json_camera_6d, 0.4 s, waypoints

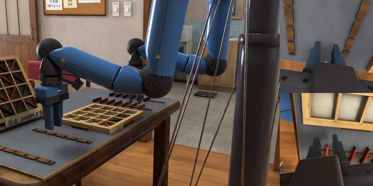R -20 31 1332, -2 97 23, -98 -6 19, 27. L -265 95 967, -2 97 23, 47 -20 86, 26. Base. Camera 1120, 1 -97 -23
{"right": {"position": [-0.020, 0.031, 1.332], "rotation": [-0.198, 0.220, -0.955, -0.980, -0.060, 0.190], "gripper": 0.027}, "left": {"position": [-0.265, 0.095, 0.967], "rotation": [-0.883, -0.123, 0.452, 0.468, -0.196, 0.862], "gripper": 0.026}, "base": [0.000, 0.000, 0.000]}

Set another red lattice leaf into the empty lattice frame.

{"right": {"position": [0.006, 0.028, 1.398], "rotation": [-0.474, 0.194, -0.859, -0.881, -0.120, 0.459], "gripper": 0.027}, "left": {"position": [-0.265, 0.095, 0.967], "rotation": [-0.883, -0.122, 0.452, 0.468, -0.196, 0.862], "gripper": 0.026}, "base": [0.000, 0.000, 0.000]}
